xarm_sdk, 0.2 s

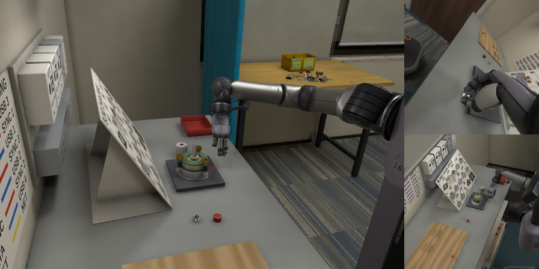R 286 -467 40, 0 0 -100, 62 78 0, 10, tips 12 27 104, 20 49 105, 5 50 105, -8 36 47. Base. Camera 872 263 546, -51 -74 -43, -83 56 4
arm.set_servo_cartesian([286.1, -467.3, 40.0, 179.8, -0.1, 141.6])
arm.set_gripper_position(105)
arm.move_thumb(12.3, 26.8, 104.0)
arm.move_index(19.7, 49.1, 105.1)
arm.move_middle(5.4, 49.6, 105.4)
arm.move_ring(-8.2, 35.6, 47.0)
base.move(0.0, 0.0, 0.0)

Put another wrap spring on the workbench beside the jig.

arm.set_servo_cartesian([286.1, -466.8, 18.4, 179.9, -0.1, 143.7])
arm.set_gripper_position(0)
arm.move_thumb(13.4, 36.3, 101.1)
arm.move_index(18.7, 44.1, 103.3)
arm.move_middle(5.0, 44.9, 102.9)
arm.move_ring(-8.1, 35.6, 46.9)
base.move(-0.1, 0.0, 0.0)
